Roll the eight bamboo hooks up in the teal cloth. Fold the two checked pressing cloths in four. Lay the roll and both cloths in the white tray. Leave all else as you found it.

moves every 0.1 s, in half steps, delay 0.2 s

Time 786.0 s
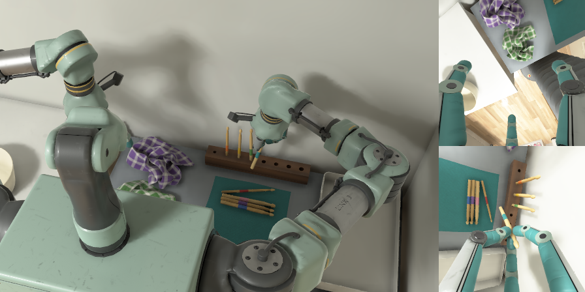C549 R527753473491596527561484577006t500490646i510505646m490505646e574694400 L428720449500600500597500476142t500582647i571459647m429459647e359673441

R494498466485526525500
R495498470485526525500
R495500474485526527500
R497502476485528527500
R499506478485528529500t500503499i491498496
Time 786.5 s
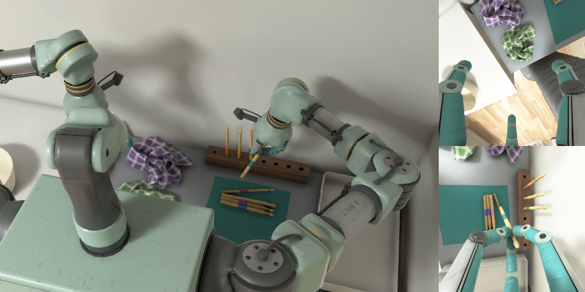C549 R526754467479596520575502567006t500490646i510505646m490505646e578695396 L428720449500600500597500476142t500582647i571459647m429459647e359673441

R499508478483528529500
R501510478483526529500
R501512478483526527500
R501516478485526527500
R503518480485528527500
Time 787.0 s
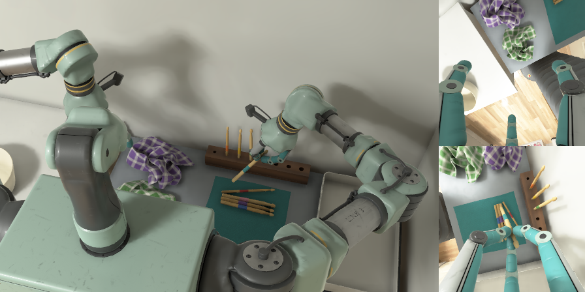C549 R525756462462591514584528547006t500490646i510505646m490505646e581698392 L428720449500600500597500476142t500582647i571459647m429459647e359673441

R503520480485528529500
R503522480483528529500
R505526480483526529500
R505526480485526527500
R505528480485526527500i491497495m510498495
